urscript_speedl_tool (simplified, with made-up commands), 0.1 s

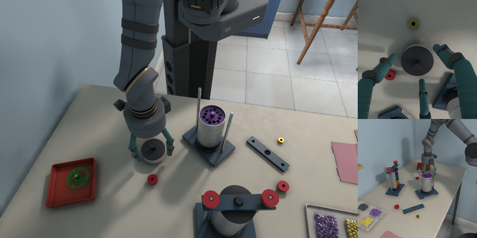R -94 616 336, 0 100 0, -19 0 98, 93. Base. Camera 657, -2 81 59, 100 2 0

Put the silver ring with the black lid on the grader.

speedl(in_tool([0.000, 0.000, 0.056, 0.00, 0.00, 0.00]), a=5)
rq_move(70)
set_base([0.000, 0.000, 0.00])
